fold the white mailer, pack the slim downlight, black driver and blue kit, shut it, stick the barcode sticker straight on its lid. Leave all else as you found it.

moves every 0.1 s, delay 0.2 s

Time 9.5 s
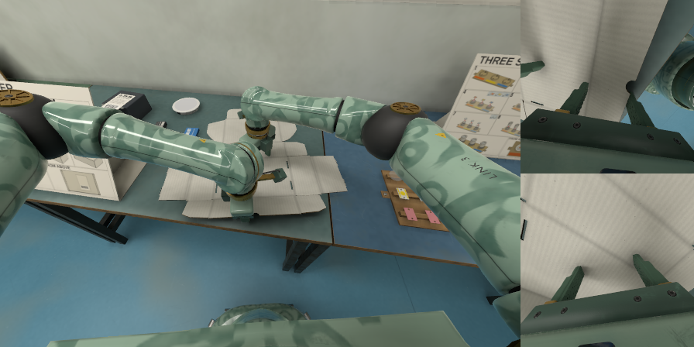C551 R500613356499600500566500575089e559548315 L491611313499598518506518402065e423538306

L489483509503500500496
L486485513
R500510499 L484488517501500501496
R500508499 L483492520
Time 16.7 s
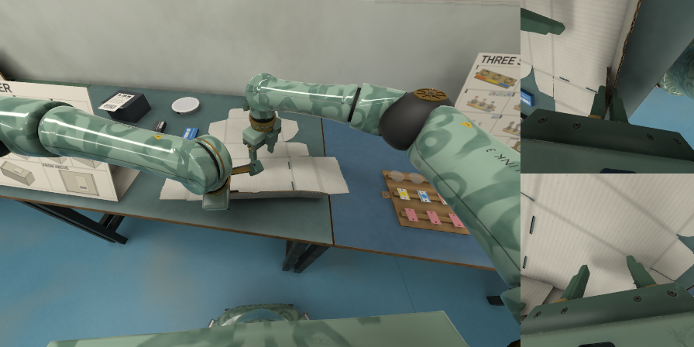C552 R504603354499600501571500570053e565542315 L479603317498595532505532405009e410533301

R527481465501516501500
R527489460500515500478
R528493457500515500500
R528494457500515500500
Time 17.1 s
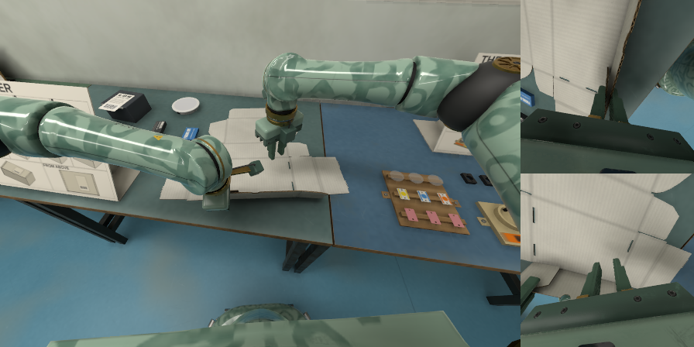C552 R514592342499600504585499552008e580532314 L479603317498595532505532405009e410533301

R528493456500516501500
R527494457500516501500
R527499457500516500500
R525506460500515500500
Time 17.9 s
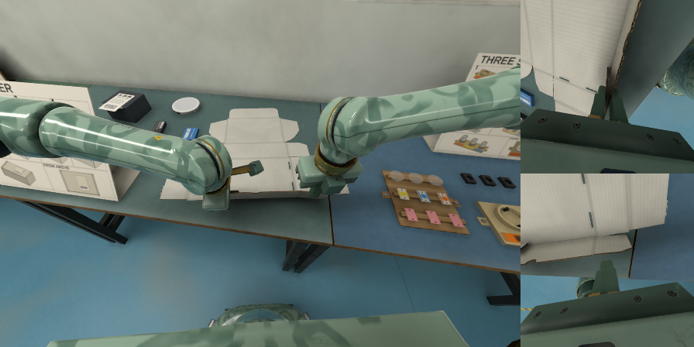C552 R535594311499600507599500510000e606524302 L479603317498595532505532405009e410533301

R506509513
R509497524501500500500
R506491528504500500500
R499491528507500500500
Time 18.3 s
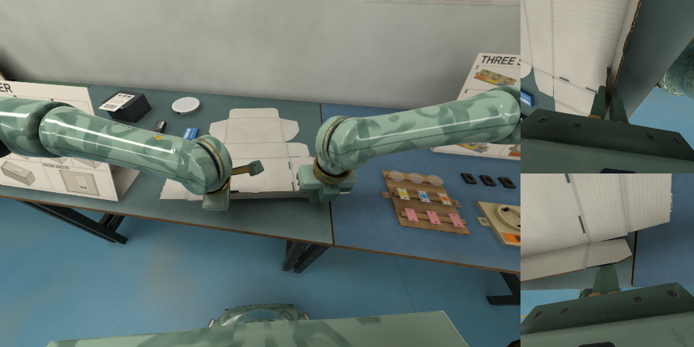C552 R537601314499600507600500505000e607530302 L479603317498595532505532405009e410533301

R489491527509500500500
R481492524509500500500 L499502498499502500500
R475493517509500500500
R472495510509500501500
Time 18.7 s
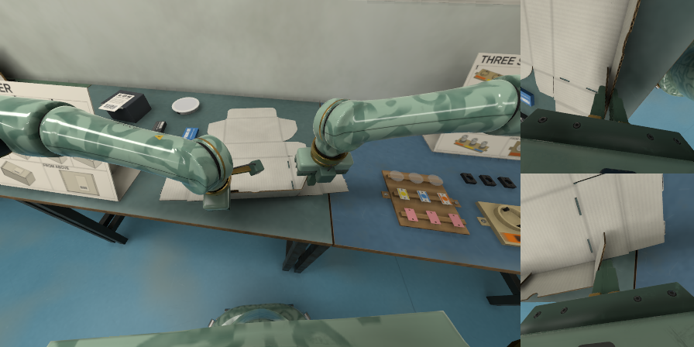C552 R535598326499599517600500505000e606528303 L479603317498595532506532405009e410533301

R472498503509500501500
R474500497507500501500
R476502491504500500500
R479503487502500500500
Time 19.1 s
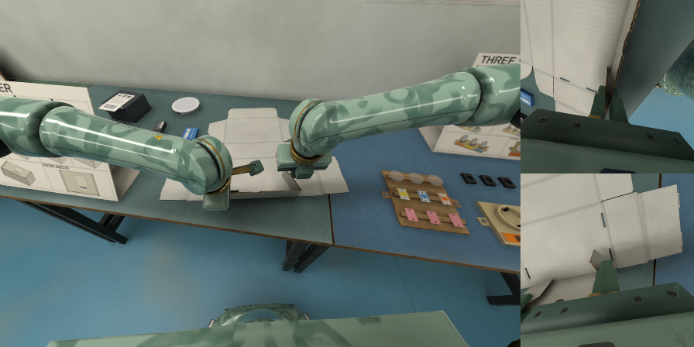C552 R524596329499596529600500505000e596527308 L479603317498595532506532405009e410533301

R484504485
R490504486
R495502491
hold
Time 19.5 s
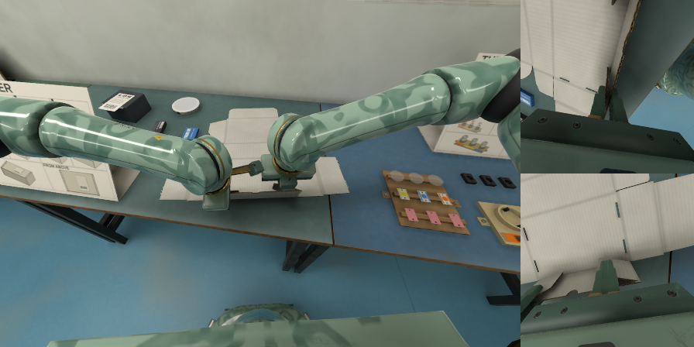C552 R516598324499595531600500504000e587526312 L479603317499595532505532405009e410533301

hold
hold
R504498506 L497501502499500500515
R509496512 L493500504499500500537
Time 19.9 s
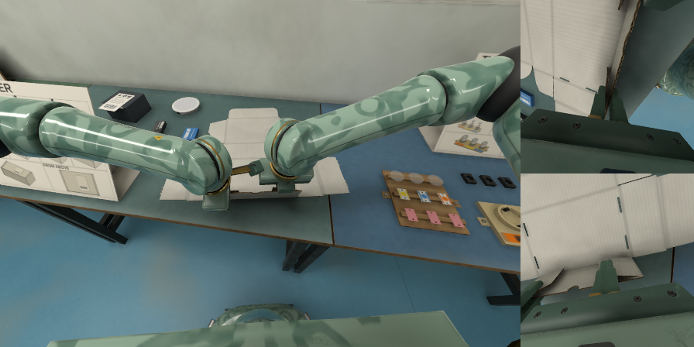C552 R515598322499595531600500505000e585526312 L479603317499595532505532405009e410533301

R516495515499500500500 L486498506
R522495514498500500500 L480497506499501500511
R525497509496500500500 L475498502496500500500
R526499503494500500500 L473500498494500500500
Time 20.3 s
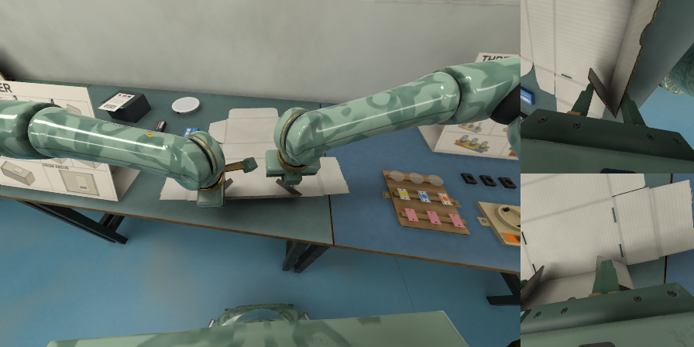C552 R520597327499595530600500505000e590526310 L474603319499595531505531405057e407533299

R525501497493500500500 L473501495493500500500
R523501493494500500500 L475500493493500500500
R516493495496500499500 L482490495495500500500
R508483499 L491480499498499500497
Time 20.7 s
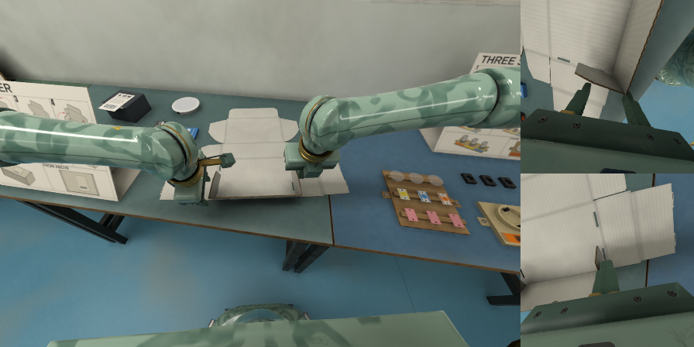C552 R531597328498597522600501505000e601527306 L463603318499597523505523403057e396534293

R504478502499500500500 L495476503499492500500
R504479504498500500500 L496477506498485499500
R503483509497501500500 L496481512498481498500
R501486515497501501520 L497486517498481497516
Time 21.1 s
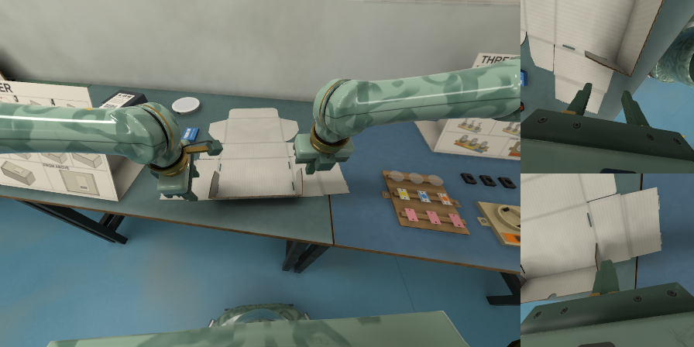C552 R535590328498598519600501505000e605524303 L459595318499598519513519403054e392529289

R500492518497500501500 L498492522497481497500
R499498520498500500534 L499496524497481497529
R499502521498500500500 L499498524498481498500
R498503521498500501520 L500499523498481498515
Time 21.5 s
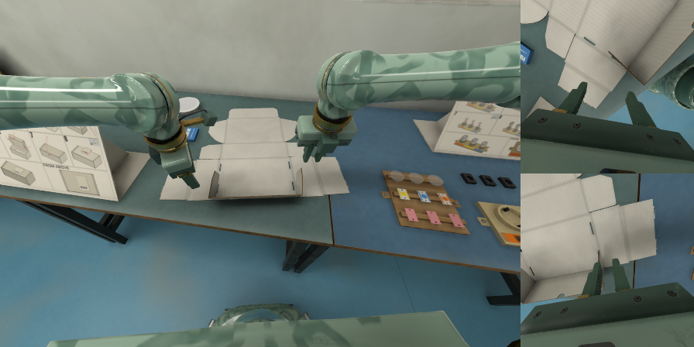C552 R535585335498599515600502505034e605521303 L458590326498599515541514410083e394524290

R498503520498500501500 L500500524498481497500
R498504520498500500520 L500500524499482497500
R498505520498500500500 L499501524499482498500
R498505520498500501520 L500501524498481498500
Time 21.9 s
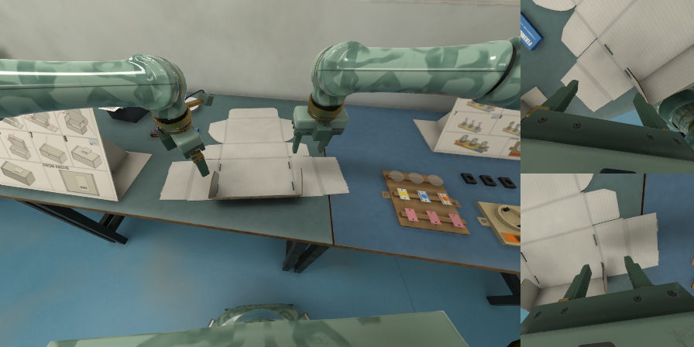C552 R534586344497599511600503504075e601523305 L457590337498599510565509425100e398523293

R499506520 L501503524498481497500
R499508519498500500500 L500504523498481497500
R499509519498500500500 L499506523498481497500
R498510518498500501500 L500508523499481498500
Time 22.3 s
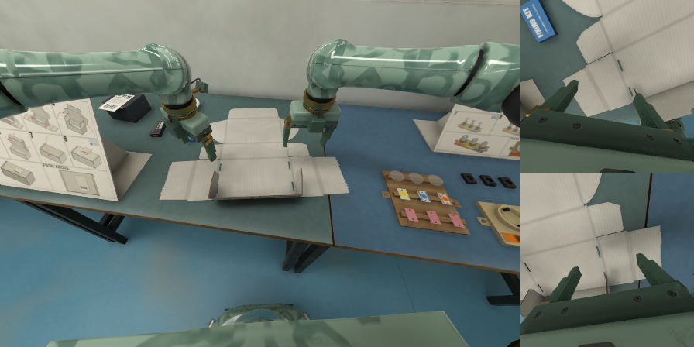C552 R533589353496600508600503504100e596526308 L457591347499600506584504445100e404524297

R499511518499500501500 L501511521499481498500
R500512517498500500500 L500512520499482497500
R499512517498500500500 L500513520498482497500
R499512517498500501500 L500513520498481497500
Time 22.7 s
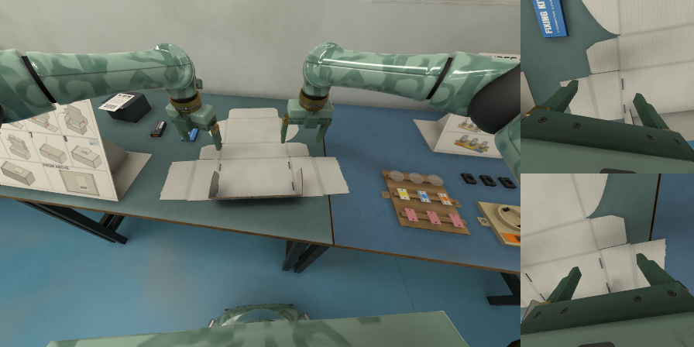C552 R533594361496600504600504504100e590530311 L457595357501600503596500471100e410526300

R499512517 L500513520499481498500
R499511515499500500500 L500512517499483498500
R499507509499500500500 L500507510499489498500
R500502503 L500502503
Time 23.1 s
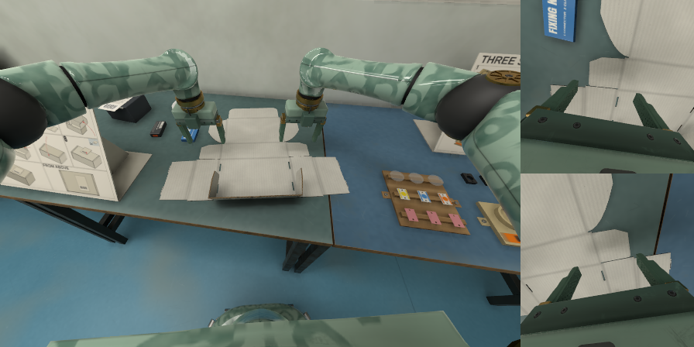C552 R532599369495600501600505504100e583535313 L456601365504600500600496499100e418531304

hold
hold
hold
hold
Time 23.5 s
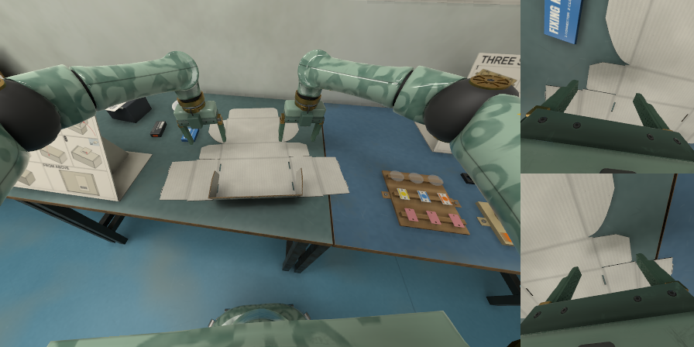C552 R532600370495600500600505504100e580537314 L456603367506600500600494505100e421533305

L500499499
hold
L500499499
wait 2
R502506500 L501506499
R504514500 L501514499
R504518500 L502518499
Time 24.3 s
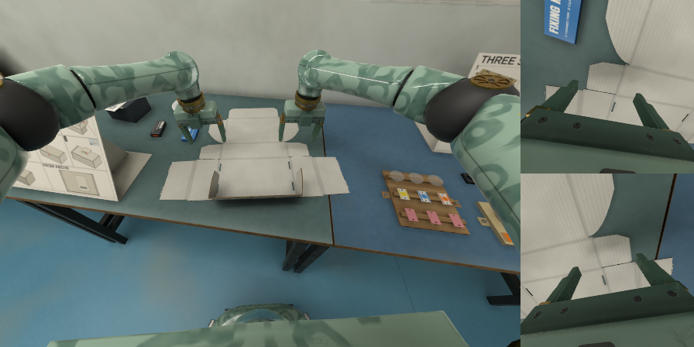C552 R532600370495600500600505504100e580537314 L456603367506600500600494505100e420533305

R503517500 L501516500
R501516499 L501516499
R500516499 L500515499
R500514499 L499514499501500501500
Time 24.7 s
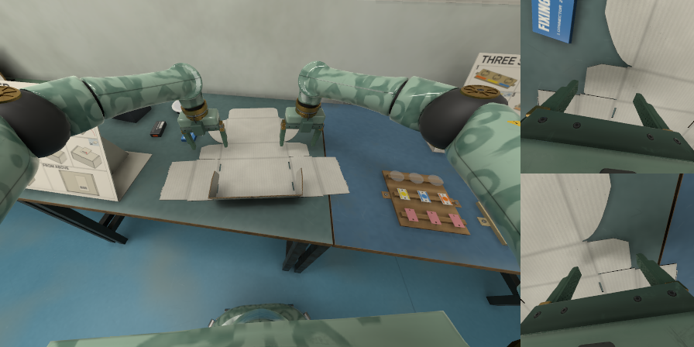C552 R534607371495600500600505504100e580541313 L457609366506600500600494505100e421537305

R500511499 L500510500
R500505499 L500505500
hold
hold
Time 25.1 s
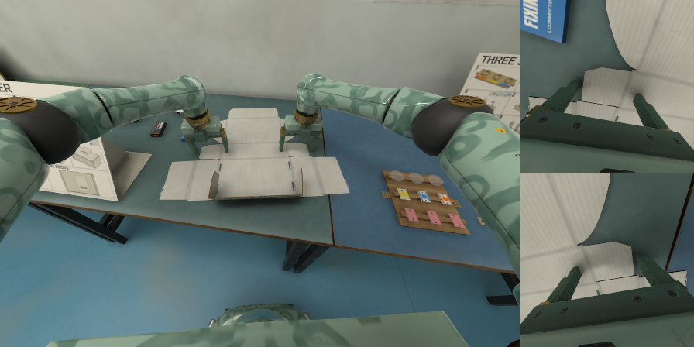C552 R534613371495600500600505504100e579544313 L457615366505600501600495505100e422540305

R495502499 L505500500
R491501499 L510500500
R489500499 L510500500
R491500499 L507499500
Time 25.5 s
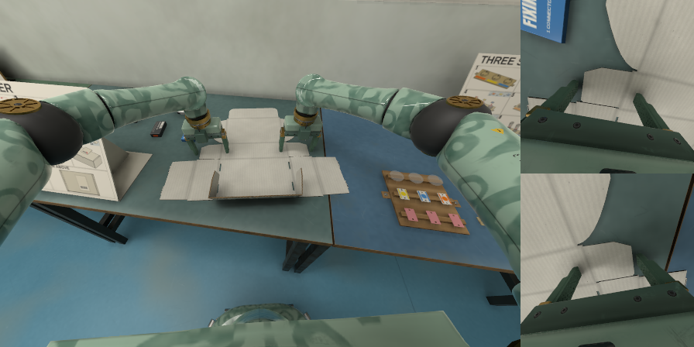C552 R533613371496600500600504504100e578544314 L457616367504600501600496505100e423541305

R492499499
R493497499 L506496499
R492493499 L507492499
R492487498 L508487499
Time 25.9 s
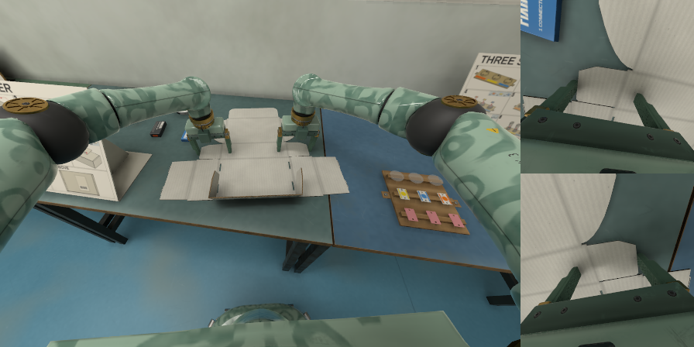C552 R532613371496600500600504504102e577544314 L459616367503600501600497505101e425541306

R489480498 L510481499
R486476498 L513476499
R483477498 L516477499
R484481498500499503493 L515481499500501497494e505488501
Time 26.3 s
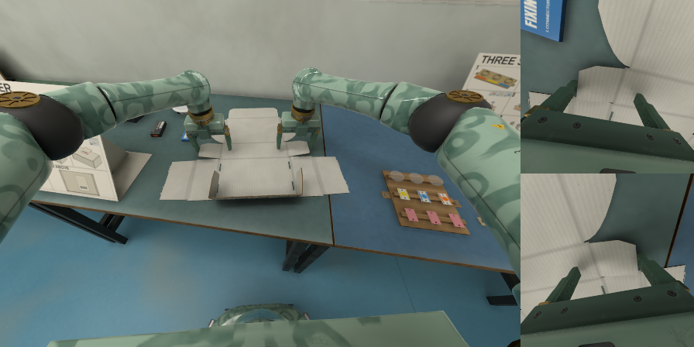C552 R531609371497600500600503504102e577542314 L460611367502600501600497506101e424538306

R496489499500499504500 L503489499500501495500
R510495499500500506492 L490496499500500494494
R520500500499500506500 L480500499500499495500
R520499500 L480499499500500496500
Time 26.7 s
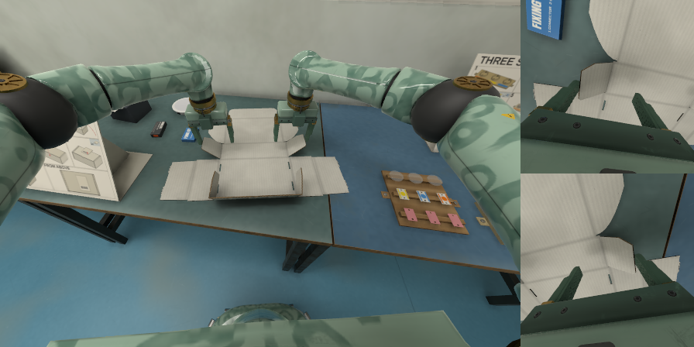C552 R528601371495600500600505505095e576538315 L463603367505600501600495504095e425533306

R512500499500500502500 L488499499
hold
hold
R500499500 L499499499
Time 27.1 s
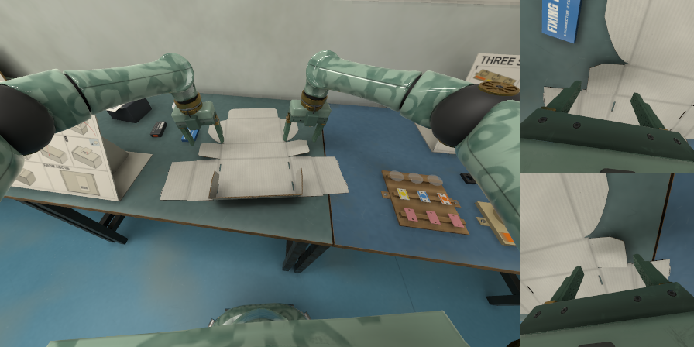C552 R535601371490599500599510505090e584539313 L456603367510599501599490505090e418534304

hold
R500502499 L500502499
R500516500 L499516500
R500529501 L499529501
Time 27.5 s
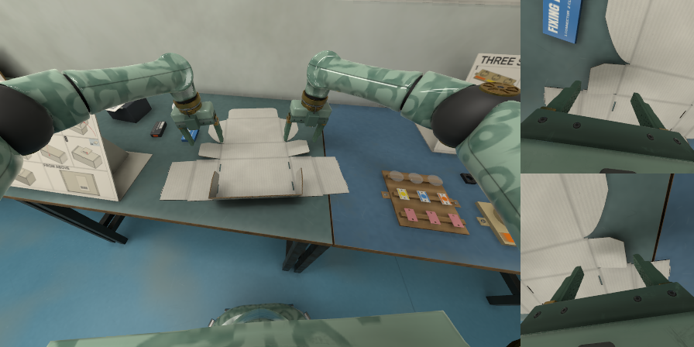C552 R535601371490599500599510505090e584539313 L455603366510599501599490505090e418534304

R498528500 L500529501
R496518499 L503519500
R493508499 L508507499
R490501499500501501490 L511500499500499499490
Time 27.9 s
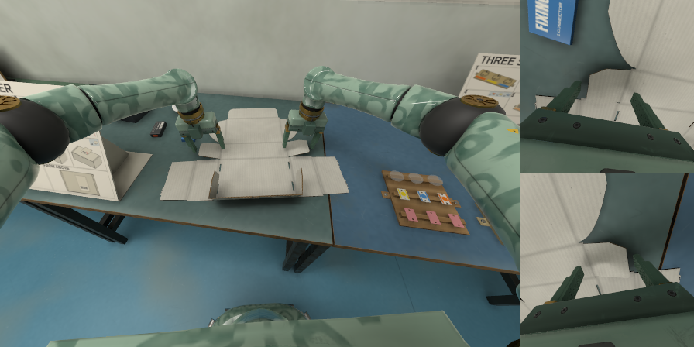C552 R534610371490599499599510505090e582544312 L455613367510600500599490505090e419540304

R492494499500501504500 L508494500500500496500
R494487499500500508484 L506488499501500491484
R496484499500499511500 L504483499501500488500
R496484500499499512494 L505484499500501488494
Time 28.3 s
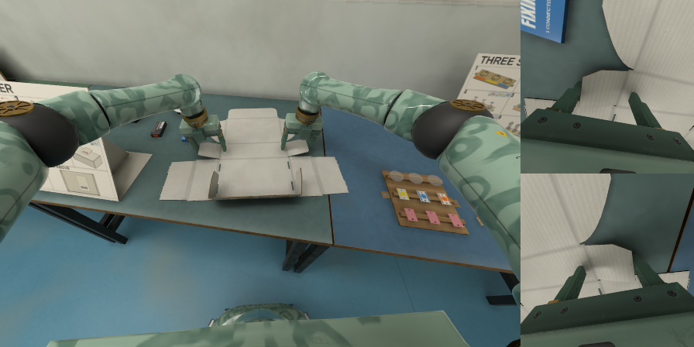C552 R532612371488599500599512503081e581545313 L457614367511599500599489506081e420541304

R497483500499500508500 L502483500
R493483499500501503496 L506483499500500497496e499489501
R489485499e496490503 L511485499e504489502
R487489499500500500497e493490503 L513488500500500500497
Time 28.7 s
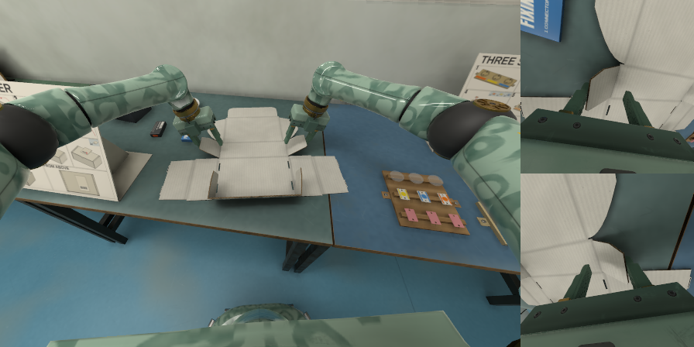C552 R531605371474597498597526504060e586544311 L458607367525597501597475505060e415540302

R483492499 L516492500
R481495499500500500497 L520495500500500500497
R478498499 L522498500
R477500499500500500495 L523501500500500500495
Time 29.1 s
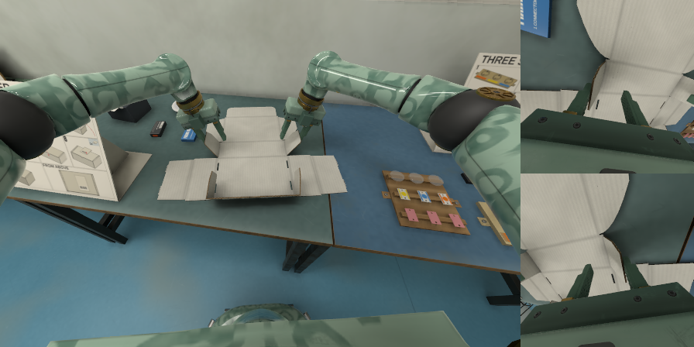C552 R526600371474597499597526504053e583541313 L464602367526597501596474505053e417536304

R477505498 L523505500
R477509498501500500495 L523509500501500500494
R478517499 L522516501
R481522499 L520522500
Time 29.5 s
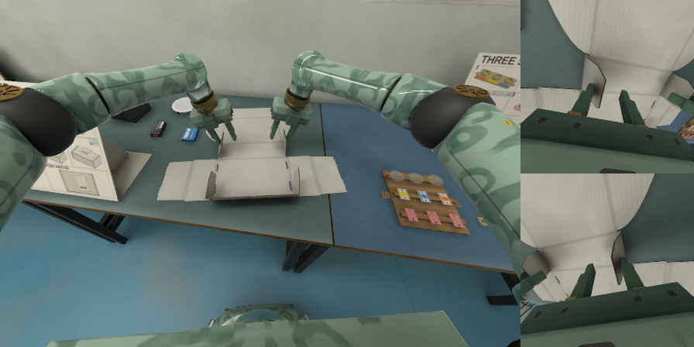C552 R516600370474597498597526504045e575541314 L474603367526597501596474505045e424537306

R488520499 L513519500
R494513499 L507512500
R498505499 L503505500
R499501499
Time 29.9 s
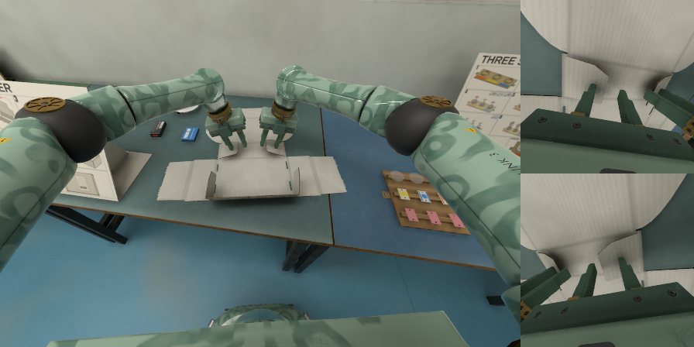C552 R508608370474597499597526504040e568546314 L482610368526597501597474505040e431542307

hold
hold
hold
R503492500 L496492499
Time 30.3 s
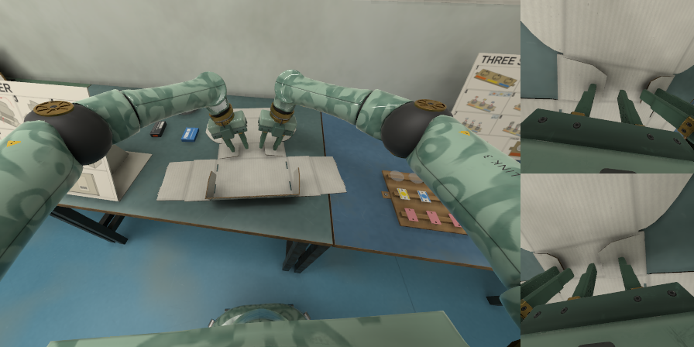C552 R508609370474597499597526504040e567546315 L482612368526597502596474505039e432543307

R508483500 L491483499500500501500
R516479500500500496500 L483479499500500505500
R524480500500500491500 L477480498499500509500
R529486501500500487500 L471487498499500512500
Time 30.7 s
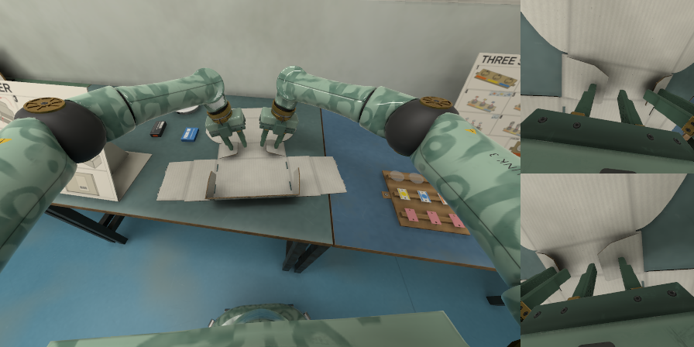C552 R509606370474597499597526504040e569545315 L481609368525597502597475505039e430541307

R531491499500500487500 L469493496499500513500e495484499
R521496486500500491500 L480497484500500509500
R511498471e527489496 L491498470
R510499458 L493499457499500501500
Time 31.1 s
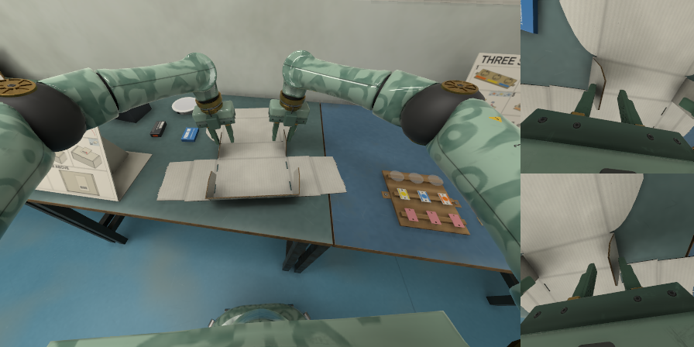C552 R521600370490599500599510504040e573539315 L469603367510600501599490505039e427534306

R517499453500500500520 L486500453499500501520
R532500464 L470500463
R547500478499500499531 L455500475499500500532
R554501487 L447501484
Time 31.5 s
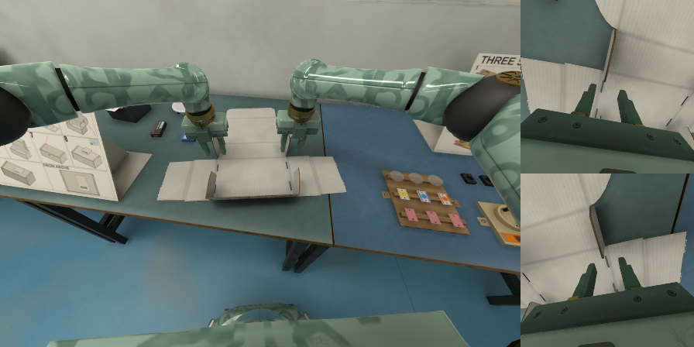C552 R527600355493600501600507504048e588535312 L465603351506600501600494505048e413528302

R554501490498500500520 L447501487499500500520
R545500492499500500500 L456500489
R533500494 L468500492
R517500497 L483500496
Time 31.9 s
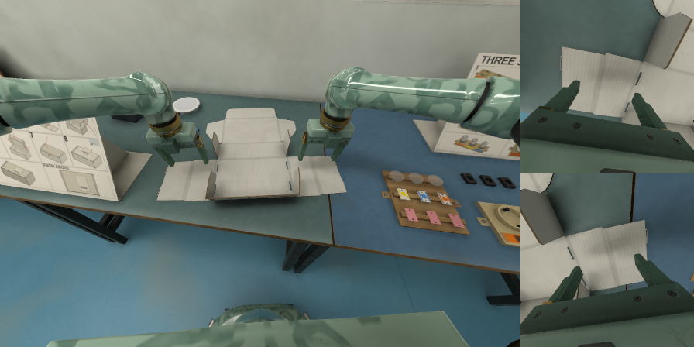C552 R548600348494600500600506504100e607535302 L444603343506600501600494505100e395528291

R506500499499500499500 L494500498
L499500500500500501500
hold
R500501500 L500500499
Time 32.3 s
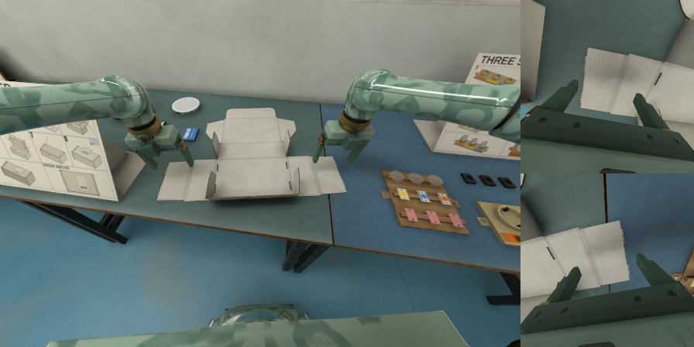C552 R557601347494600500600506504099e613535298 L436603340506600501600494505100e389529286

R498507500 L497506498
R496513500 L495513498
R496516500 L495517499
R498517500500499500500 L497517499
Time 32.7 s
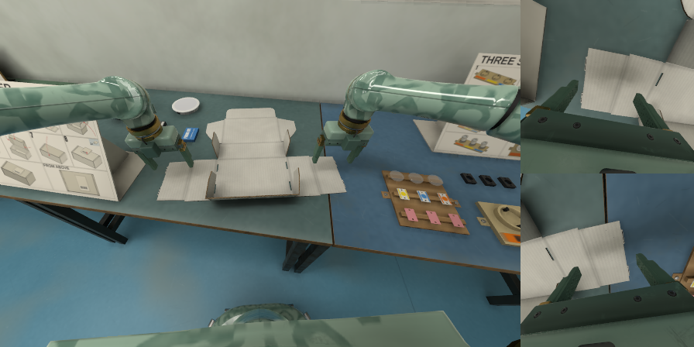C552 R557602347495600500600505504099e612535299 L435604340505600501600495505100e389529286

R499517500 L498517499
R500517499 L499516499500499500500
R500514500 L499514499
R500510500 L500510500
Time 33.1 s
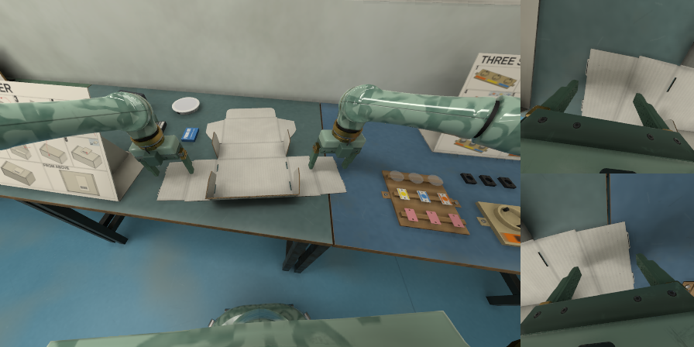C552 R555609347495600499600505505099e611539300 L433612340505600500600495505100e389533286

R500505499 L500505499
L500504499
hold
R500503499
